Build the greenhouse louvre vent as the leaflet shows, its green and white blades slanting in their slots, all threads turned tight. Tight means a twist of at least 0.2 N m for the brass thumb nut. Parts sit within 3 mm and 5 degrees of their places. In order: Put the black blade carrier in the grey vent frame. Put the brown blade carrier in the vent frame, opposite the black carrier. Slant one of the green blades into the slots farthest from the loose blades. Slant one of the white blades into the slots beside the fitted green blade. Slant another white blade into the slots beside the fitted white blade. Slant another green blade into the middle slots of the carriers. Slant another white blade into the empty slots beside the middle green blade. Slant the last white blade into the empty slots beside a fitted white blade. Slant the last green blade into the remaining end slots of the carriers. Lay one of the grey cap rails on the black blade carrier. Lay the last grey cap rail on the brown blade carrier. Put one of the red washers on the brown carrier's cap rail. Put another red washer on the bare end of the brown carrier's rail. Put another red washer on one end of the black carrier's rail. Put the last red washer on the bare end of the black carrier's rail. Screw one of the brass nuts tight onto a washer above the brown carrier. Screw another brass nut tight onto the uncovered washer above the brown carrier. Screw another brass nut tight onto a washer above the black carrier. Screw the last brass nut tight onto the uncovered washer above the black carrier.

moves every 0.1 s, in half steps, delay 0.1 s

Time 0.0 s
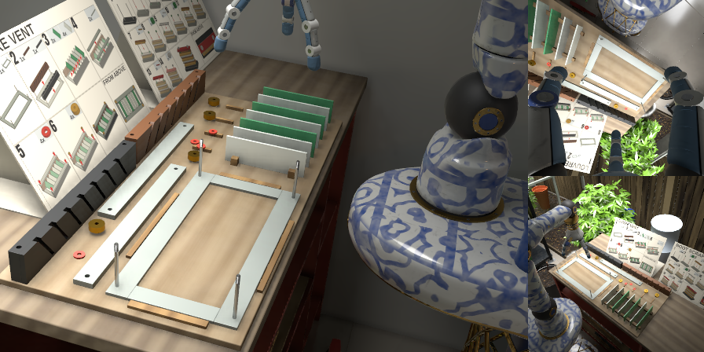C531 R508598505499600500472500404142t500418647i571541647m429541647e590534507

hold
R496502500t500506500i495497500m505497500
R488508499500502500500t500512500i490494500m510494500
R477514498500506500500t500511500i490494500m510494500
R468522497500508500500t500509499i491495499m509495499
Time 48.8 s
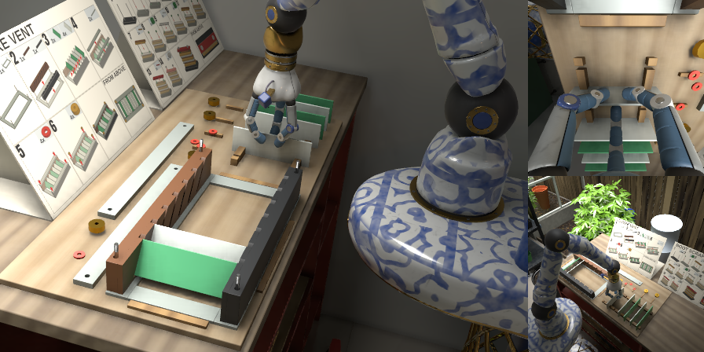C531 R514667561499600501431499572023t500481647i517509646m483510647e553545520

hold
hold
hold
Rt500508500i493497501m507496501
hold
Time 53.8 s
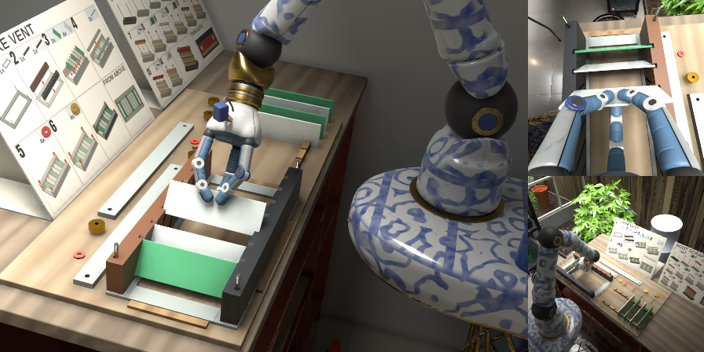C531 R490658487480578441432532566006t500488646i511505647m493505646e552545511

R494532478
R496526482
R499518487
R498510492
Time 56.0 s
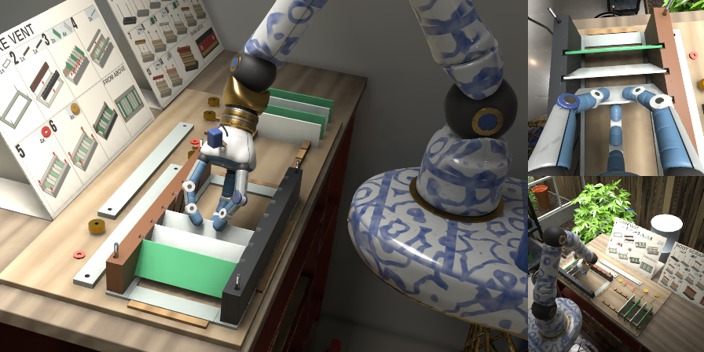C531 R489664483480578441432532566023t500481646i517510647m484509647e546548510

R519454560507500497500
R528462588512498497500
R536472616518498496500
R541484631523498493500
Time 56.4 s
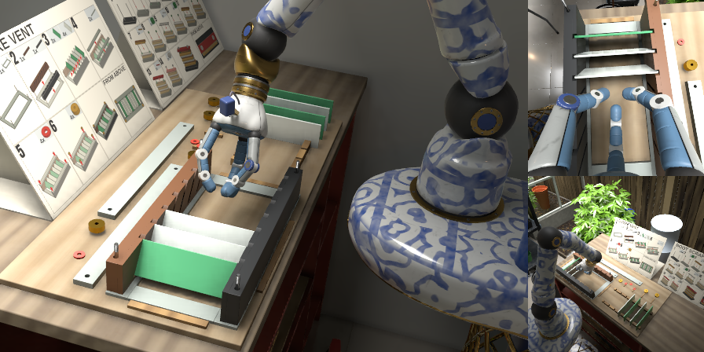C531 R494656498481582446432529568022t500481646i517510647m484509647e555543512

R543490635524496491500
R543492635524496491500
R541494635526498490500
R542494633527498492500
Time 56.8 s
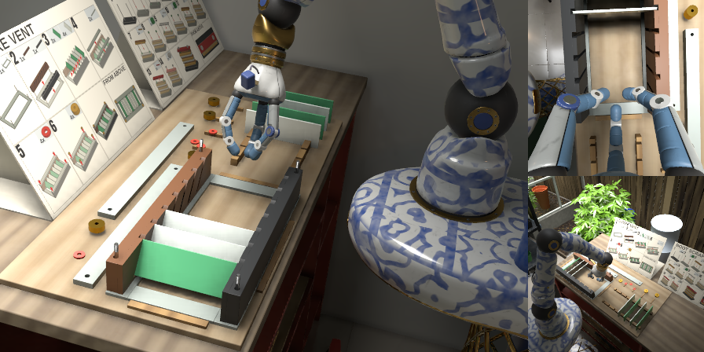C531 R503654526486591460432520571022t500481646i517510647m484509647e560541516

R541494635527498492500e495504513
R541494635525498493500
R541494631524496491500
R542494633526496490500
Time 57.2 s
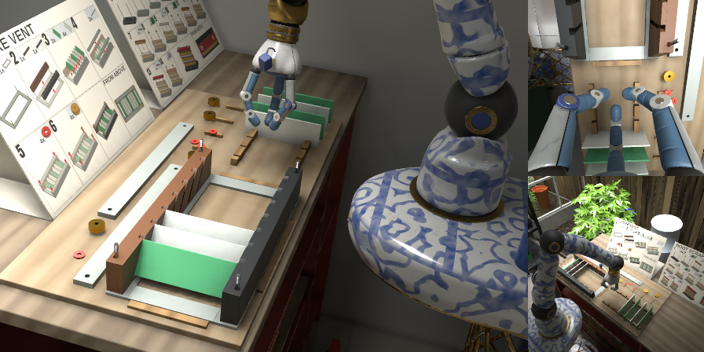C531 R512653554491597477432511573022t500481646i517510647m484509647e560542520

R542496633527498492500
R539502627525498493500
R536512620523498492500
R526526589519498493500
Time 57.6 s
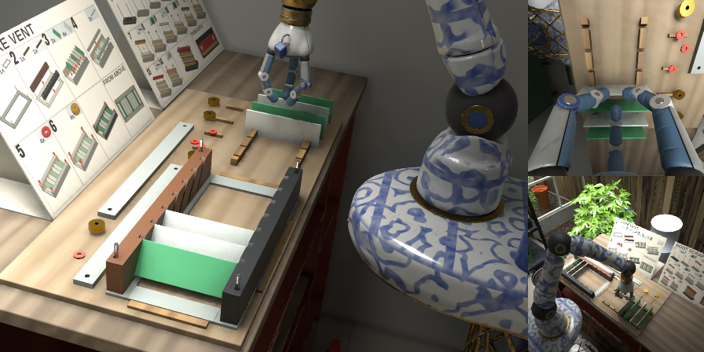C531 R521652582497600493431503572022t500481646i517510647m484509647e557544526

R516536554514498496500
R509536524
R504530509
R501520502
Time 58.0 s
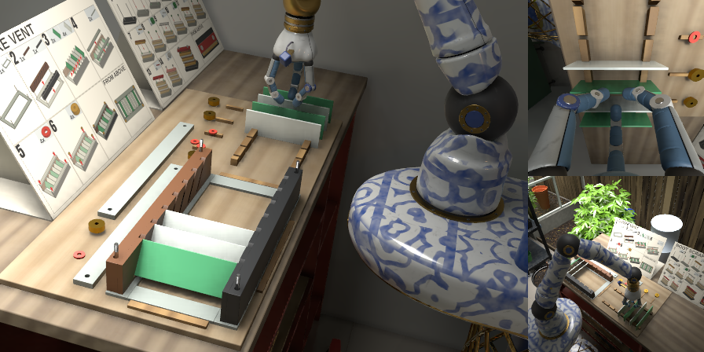C531 R524659592499600500431499572022t500481646i517510647m484509647e552549532

R499514498
hold
R500502500
hold
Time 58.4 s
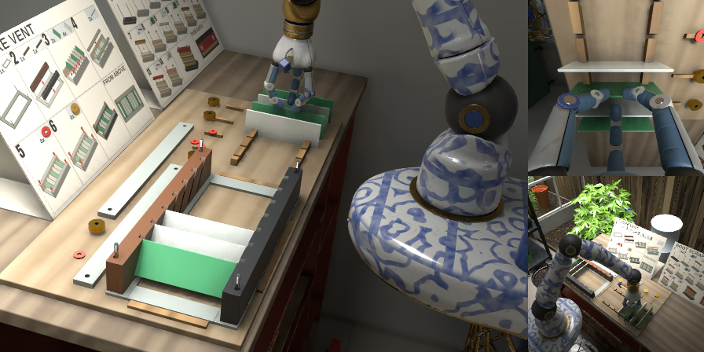C531 R524662592499600501431499572022t500481646i517510647m484509647e551550532

hold
R499510498
R498518496
R499522498
R500520500
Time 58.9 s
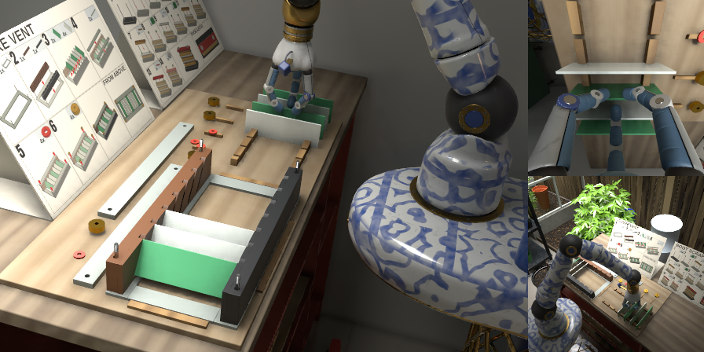C531 R524664592499600501431499572022t500481646i517510647m484509647e550551533

R503516501
R502510504
hold
hold
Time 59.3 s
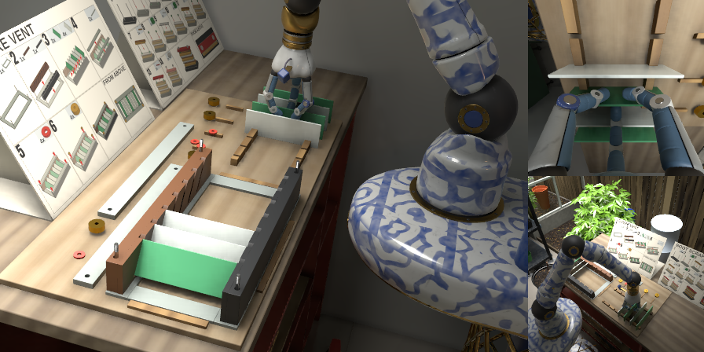C531 R524667592499600501431499572022t500481646i517510647m484509647e549552534

hold
Rt500508500i493496500m507496500
hold
Ri493496499m508496499
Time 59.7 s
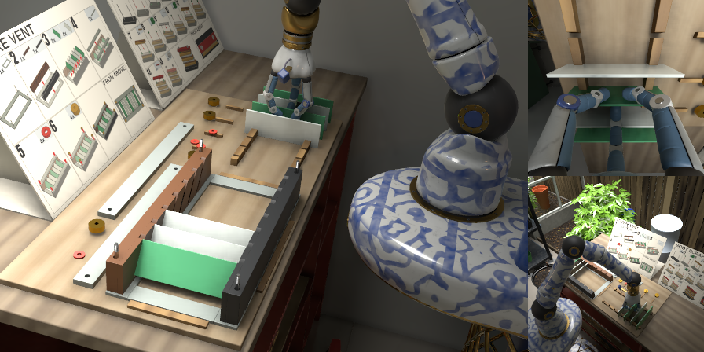C531 R524667592499600501431499572020t500482647i516509647m485509647e549552535

Rt500502500m507496498
Rm508495498
Rt500501500i496498499m509494497
Rt500502500i494497499m510494496
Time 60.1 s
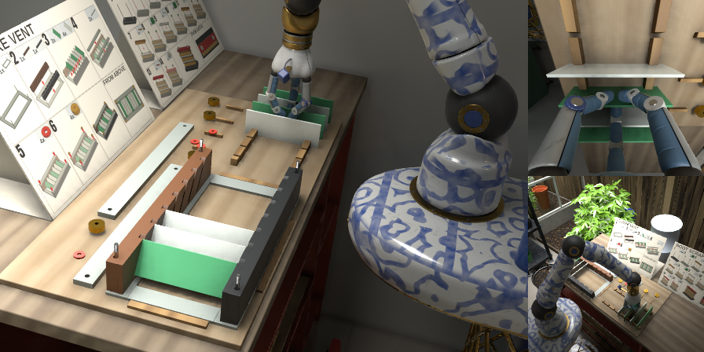C531 R524667592499600501431499572008t500488647i511506647m491505647e549552535

Rt500503499i491497498m512493493
Rt500505498i490498497m514493492
Rt500506497i489499496
hold
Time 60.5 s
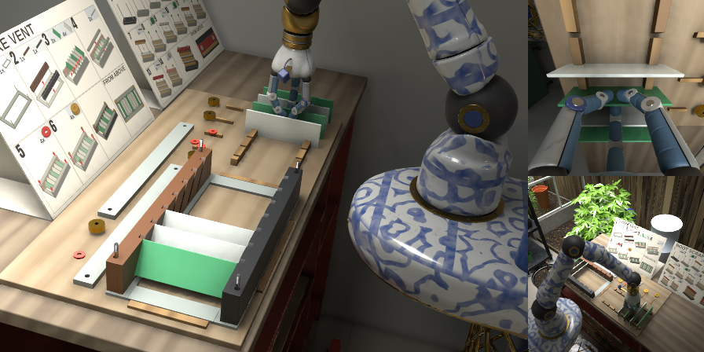C531 R524667592499600501431499572006t500487648i510504648m492504647e549552534

hold
R500494500
R500486500
R500472500
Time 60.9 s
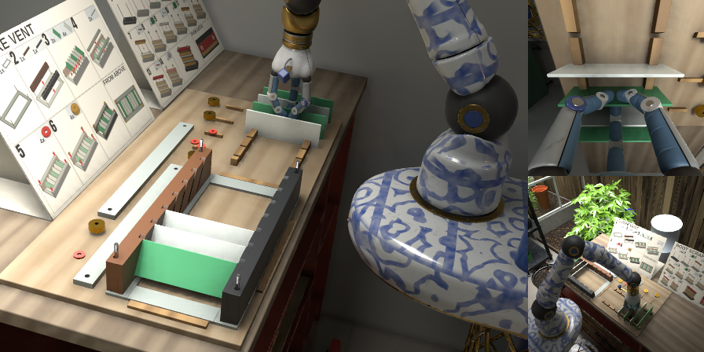C531 R524667592499600501431499572005t500488647i509504648m492504648e549552534

R500460500
R500448496
R496440486498500501500
R486446460492500502500e521478468
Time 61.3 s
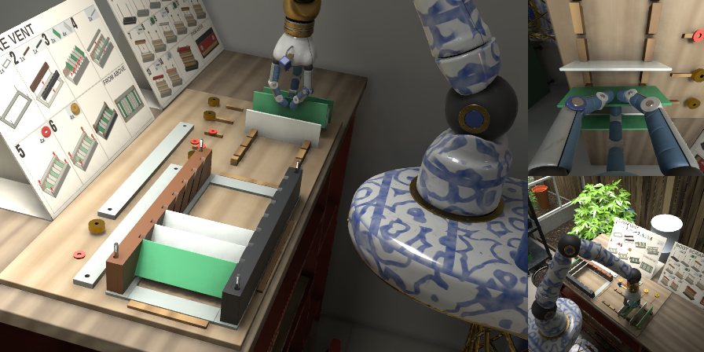C531 R524659592499600501431499572005t500488647i509504648m492504648e552549531

R478458433486500502500
R469470409480500505500
R465480393478500506500
R465488386477500507500
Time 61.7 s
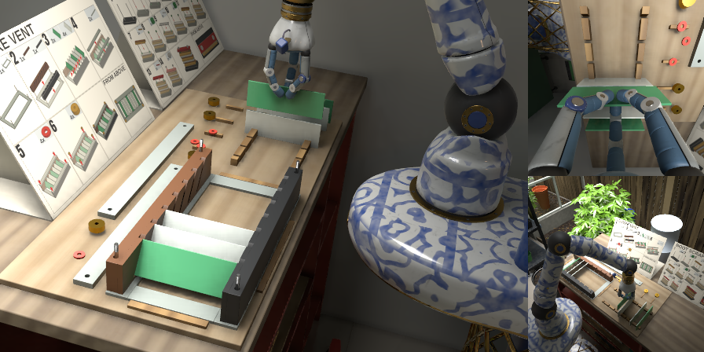C531 R519650579497600492431503572005t500488647i509504648m492504648e557544525

R461490383477500507500
R462490385477500507500
R463492383476500505500
R464492384475500507500
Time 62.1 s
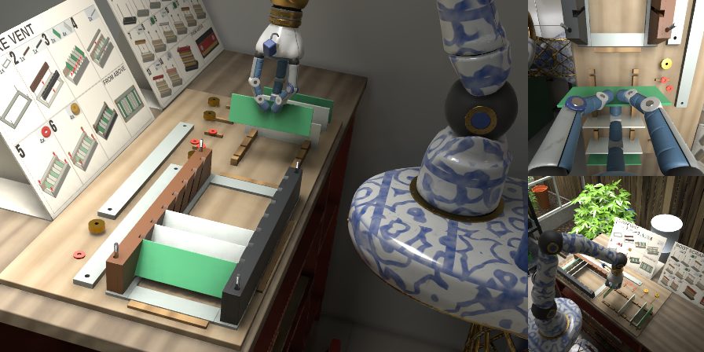C531 R511647555492597477430511571005t500488647i509504648m492504648e562541519

R462492385475500507500
R462492385477500507500
R461494383477500507500
R463500387477500507500
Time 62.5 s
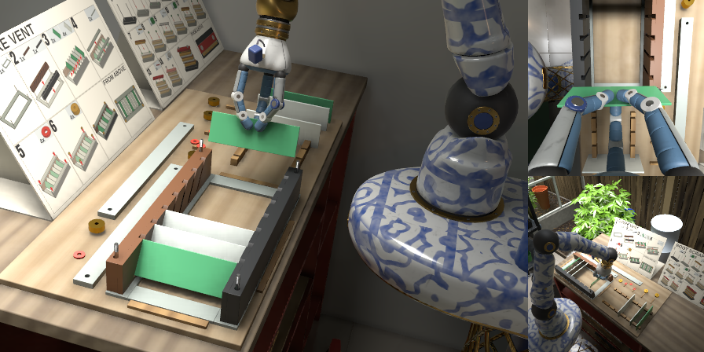C531 R503645530488592462430519568005t500488647i509504648m492504648e564540516

R465508391478500506500
R471520410485500505500
R480528434489500505500
R488528459
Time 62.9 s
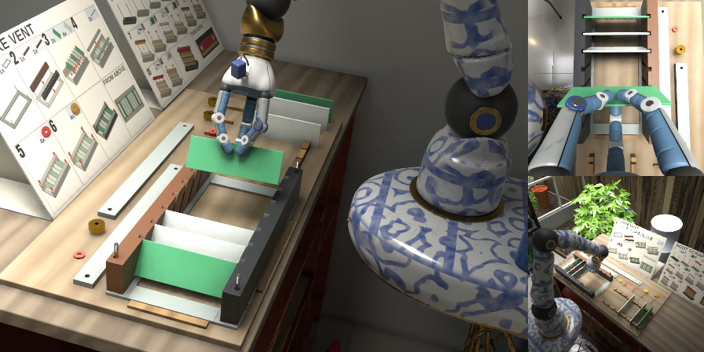C531 R496647508485585450429526565005t500488647i509504648m492504648e561540513

R493524477
R497516488e485506492
R498512492
R498506496
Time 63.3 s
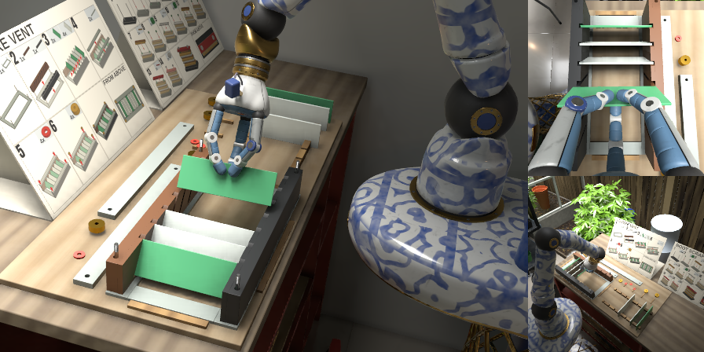C531 R494652502484584448428527564005t500488647i509504648m492504648e558542512

hold
hold
hold
R500502500497502504500
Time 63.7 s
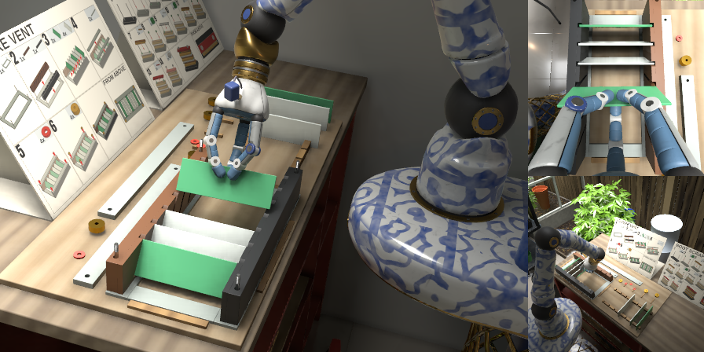C531 R494653501484584448428527564005t500488647i509504648m492504648e557542511

R499504498494504507500
R498510496
R498514490
R495520485
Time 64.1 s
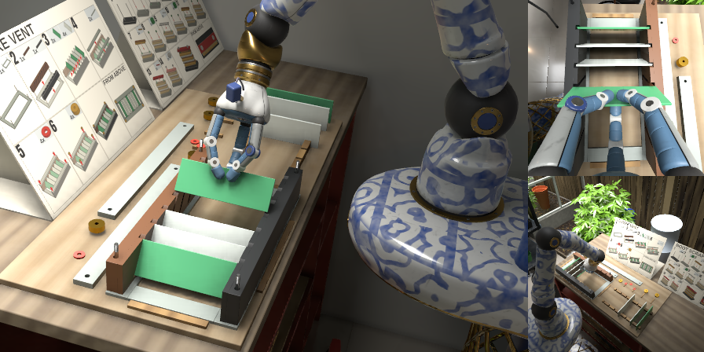C531 R494654501481582446429526565005t500488647i509504648m492504648e557542512

R495528480
R496532478
R496534478
R494532478
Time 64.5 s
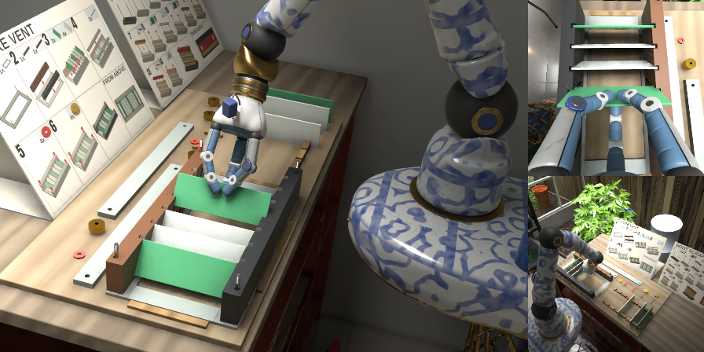C531 R493659497481582446429526565005t500488647i509504648m492504648e553544512

R496526482
R497518488
R498512492
hold
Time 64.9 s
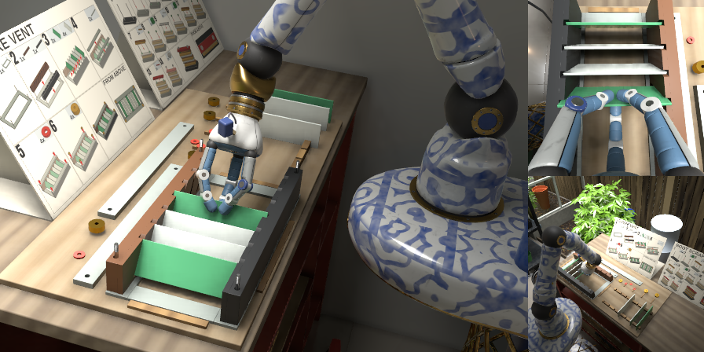C531 R492665493481582446429526565005t500488647i509504648m492504648e548547511

hold
hold
hold
Rt500491500i507504500m493504500
Rt500492498
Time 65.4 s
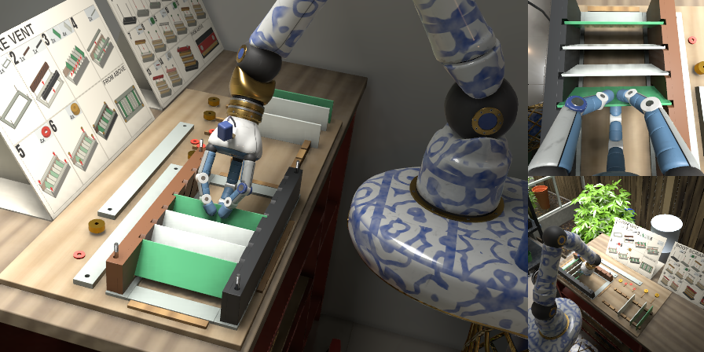C531 R492666492481582446429526565005t500488647i509504648m492504648e548547511

Rt500492498
Rt500495499i507504500m493504500
Rt500499501i503502500m497502500
Rt500501501i501501499
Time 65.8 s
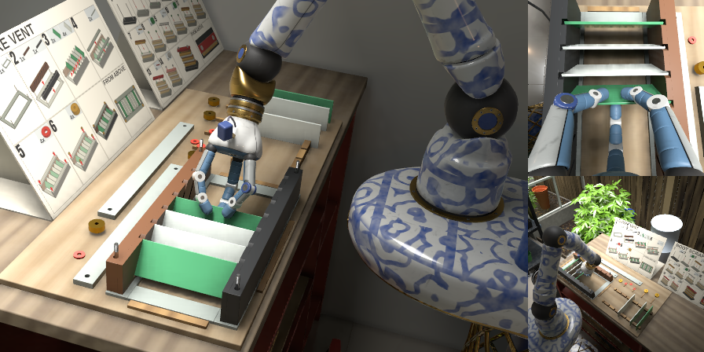C531 R492666492481582446429526565021t500479645i516508648m485508647e548547511

Rt500502501
Ri499500499
Rt500501500
Rt500501500m500500499
Ri500501500
hold
R501498502
R503488505
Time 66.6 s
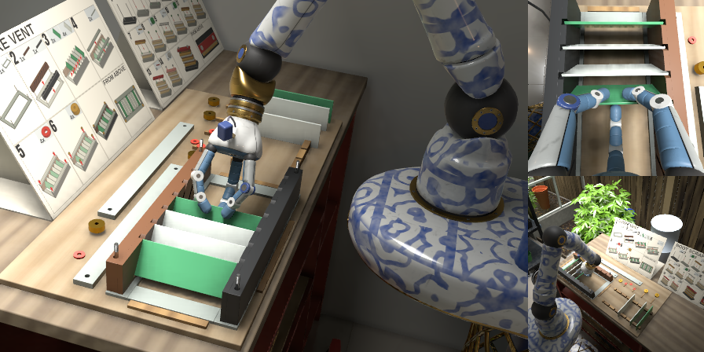C531 R492666492481582446429526565022t500481646i517509647m483509646e548547511

R505476515
R511462533502500499500
R516456554505500497500
R526462580512498497500
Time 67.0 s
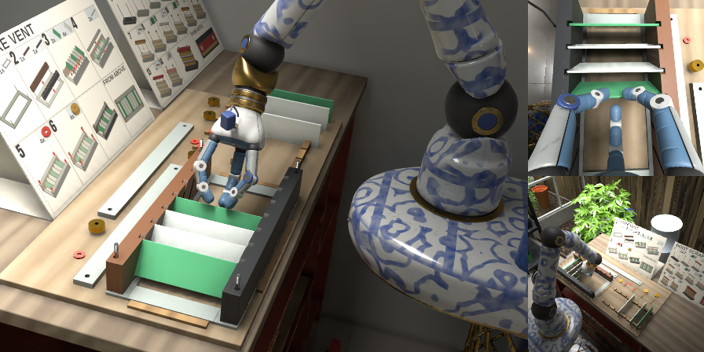C531 R493661496480582446429526565022t500481646i517510647m483509646e552545512

R534472606519498493500
R538482619523500492500
R539488625526500490500
R539492627528500489500
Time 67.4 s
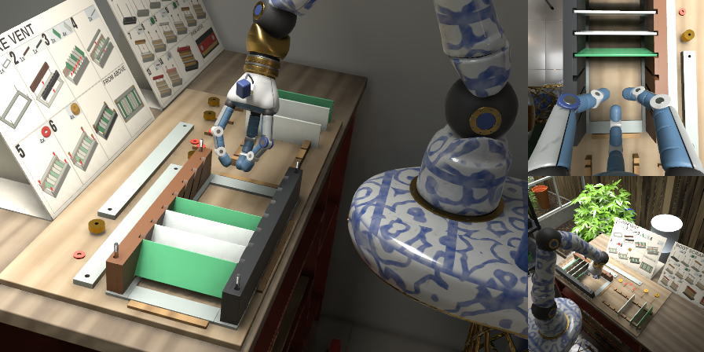C531 R500655516483588456429520568022t500481646i517510647m483509646e559541514

R539492625528500489500
R540492625526500490500
R541494626526500490500
R541494626528498489500
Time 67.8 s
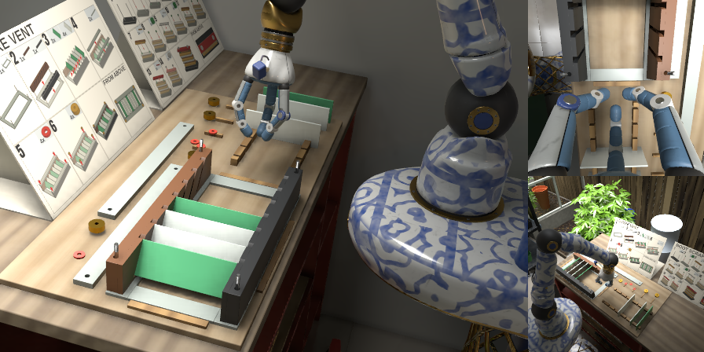C531 R508653543489596473431512571022t500481646i517510647m483509646e561541517

R539496627528500489500e484510512
R538502619526500490500e477514513
R534510610525500493500
R526524580519500493500
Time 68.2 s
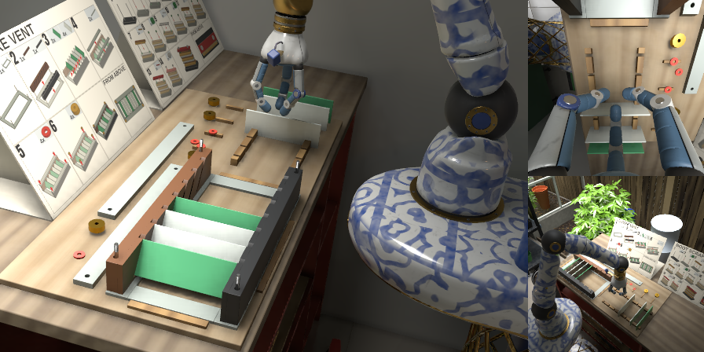C531 R517652570496599491431504572022t500481646i517510647m483509646e558543521

R517536550514500496500
R507536523
R502530508
R501520502
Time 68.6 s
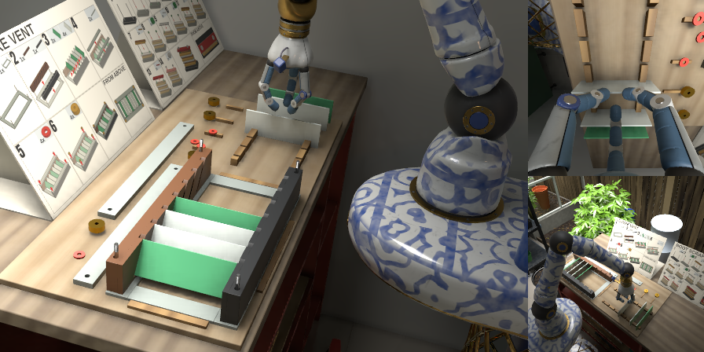C531 R521658582499600500431499572022t500481646i517510647m483509646e553546525

R499514498
hold
hold
R500500500
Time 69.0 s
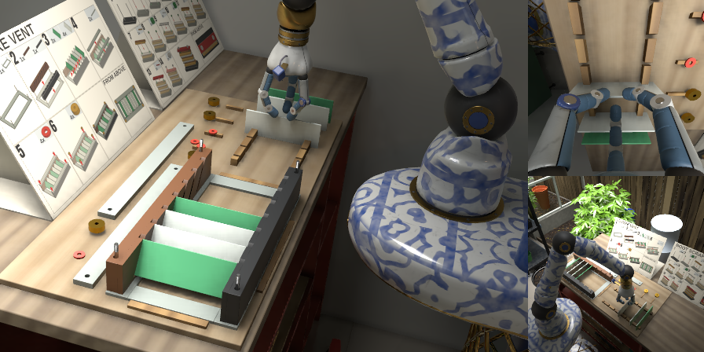C531 R521662582499600500431499572022t500481646i517510647m483509646e552548526

hold
hold
R499508498
R498518496
R499522498
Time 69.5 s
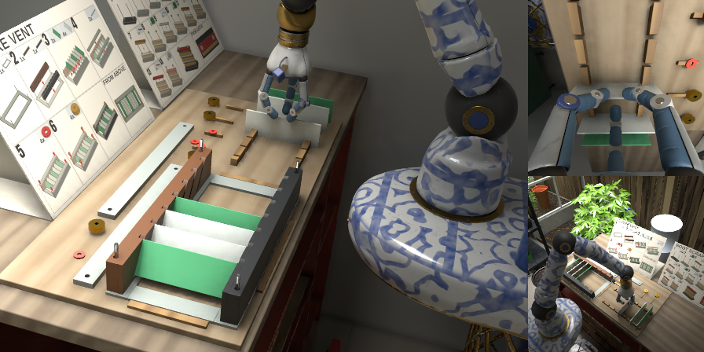C531 R521663582499600501431499572022t500481646i517510647m483509646e551548526

R502520499
R501514502
R501508502
R501504502
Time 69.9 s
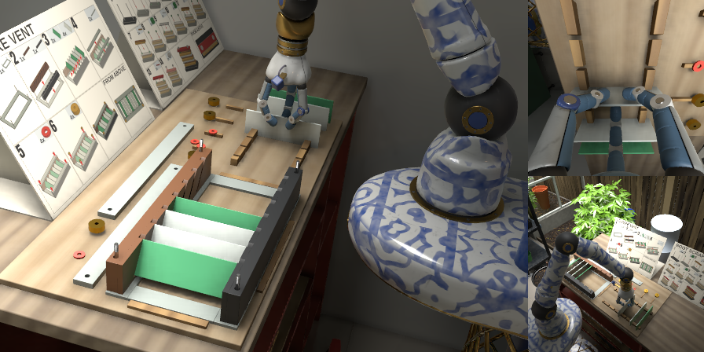C531 R520667582499600501431499572022t500481646i517510647m483509646e549549527

hold
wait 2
R500500500t500507500i493496500m507497500
hold
Rt500506500i493496500m507496500
